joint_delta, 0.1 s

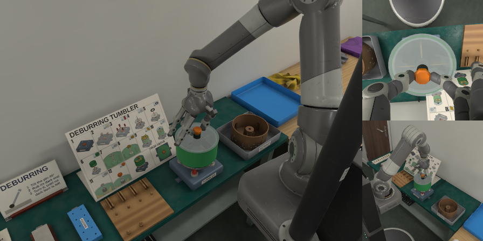R joints 34 29 53 123 -48 51 -63, 491 88 1042, 0 0 -100, -1 100 0, 29, tips 0 -28 175, 30 106 172, 0 25 177, -30 102 173. Torso joints 867. Base. Camera -245 574 1812, 67 -38 -64, -49 -87 -1

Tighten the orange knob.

R465481457500538484719486t500525490i500499500m500462482r500496502 B500500500
